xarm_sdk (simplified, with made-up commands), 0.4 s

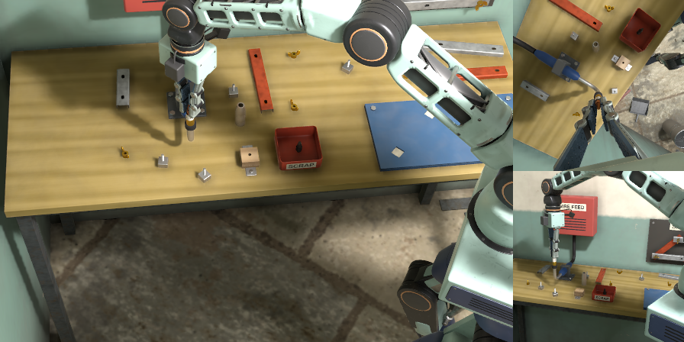R 685 -31 978, -1 1 -100, -98 22 1, 10. Camera 192 936 2342, 19 -53 -83, -92 -39 4
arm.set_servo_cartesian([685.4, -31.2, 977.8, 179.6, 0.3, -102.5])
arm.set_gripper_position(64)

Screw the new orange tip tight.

arm.set_servo_cartesian([685.3, -31.2, 977.8, 179.6, -0.3, -146.8])
arm.set_gripper_position(0)
